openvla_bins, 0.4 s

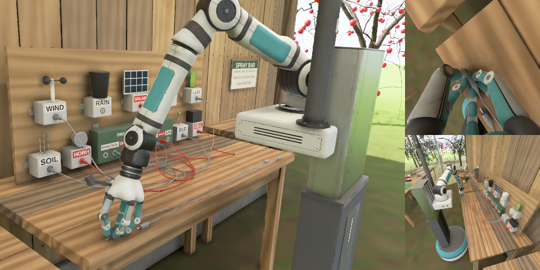R -236 256 944, -26 96 -5, 52 18 83, 24, tips 0 -23 146, 12 -4 148, 11 16 146, -11 15 146, -13 -4 148. Base. Camera 514, 6 -97 -25

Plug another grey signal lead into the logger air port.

129 119 126 128 128 128 20 128 150 114 98 139 98 109 102 104 147 102 102 155 136 99 128 128 128
